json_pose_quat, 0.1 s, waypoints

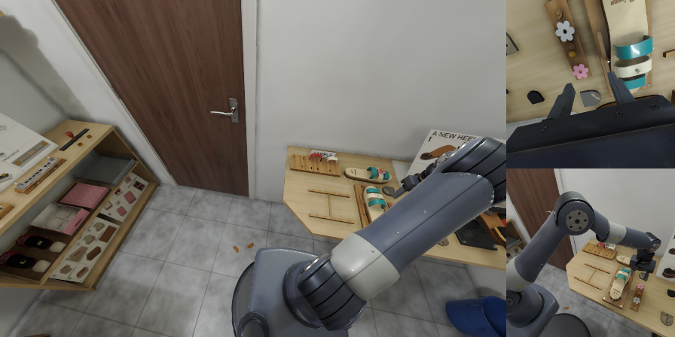R 463 -412 113, 0 0 -100, 3 100 0, 57. Base. Camera 15 165 760, 60 11 -79, 17 -99 0
{"arm": {"position": [0.463, -0.412, 0.113], "rotation": [0.002, -0.013, -1.000, 0.000], "gripper": 0.057}, "base": [0.000, 0.000, 0.000]}

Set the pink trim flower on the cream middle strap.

{"arm": {"position": [0.470, -0.440, 0.069], "rotation": [0.007, -0.013, -1.000, 0.001], "gripper": 0.047}, "base": [0.000, 0.000, -0.001]}
